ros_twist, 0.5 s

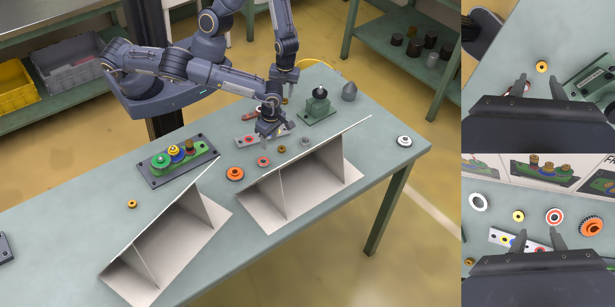R 542 119 923, -1 -1 -100, 25 -97 0, 47. L 351 325 912, 0 -1 -100, 77 64 0, 48. Base. Camera 1388 -551 2091, -56 34 -75, 54 84 -3

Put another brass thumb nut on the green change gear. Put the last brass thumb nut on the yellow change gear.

right_twist: {linear: {x: 0.018, y: 0.090, z: -0.040}, angular: {x: 0.00, y: 0.00, z: 0.00}}
right_gripper: {position: 0.047}
left_twist: {linear: {x: -0.001, y: 0.022, z: -0.018}, angular: {x: 0.01, y: -0.01, z: 0.22}}
left_gripper: {position: 0.048}
cmd_vel: {linear: {x: 0.000, y: 0.000}, angular: {z: 0.000}}
